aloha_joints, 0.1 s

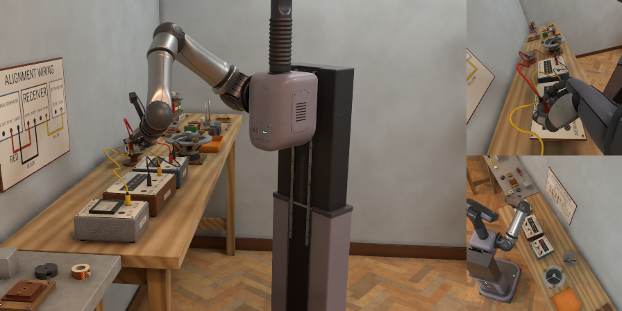R joints 132 14 36 106 110 100 65, 439 -205 1063, 48 -71 -52, -88 -39 -28, 2, tips 15 29 90, 15 49 91, 6 38 53, -8 37 47. Torso joints 811. Base. Camera 1118 1075 1418, -62 -74 -26, -77 64 0
[2.307, 0.248, 0.624, 1.851, 1.927, 1.737, 1.140, 0.02, 0.015, 0.029, 0.090, 0.015, 0.049, 0.091, 0.006, 0.038, 0.053, -0.008, 0.037, 0.047, 0.811, 0.000, 0.000, 0.000]

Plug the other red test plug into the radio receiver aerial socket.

[2.173, 0.009, 0.570, 1.877, 1.881, 1.706, 1.175, 0.00, 0.016, 0.042, 0.084, 0.018, 0.036, 0.083, 0.006, 0.038, 0.053, -0.008, 0.037, 0.047, 0.811, 0.000, 0.000, 0.000]
